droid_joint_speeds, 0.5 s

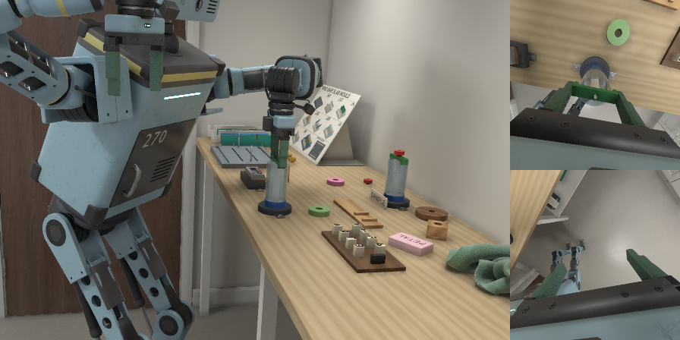R joints 31 114 31 115 -51 109 -142, 308 -396 359, 0 0 -100, 0 -100 0, 110. L joints 125 35 -92 122 -81 89 125, 389 113 143, 0 0 -100, 61 -79 0, 75. Torso joints 426. Base. Camera 906 -1196 461, -39 89 -24, 91 42 5

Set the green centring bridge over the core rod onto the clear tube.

[0.00, 0.00, 0.00, 0.00, 0.00, 0.00, 0.00, 0.00, 0.00, 0.00, 0.00, 0.00, 0.00, 0.00, 0.00, 0.16, 0.000, 0.000, 0.000, 0.000]
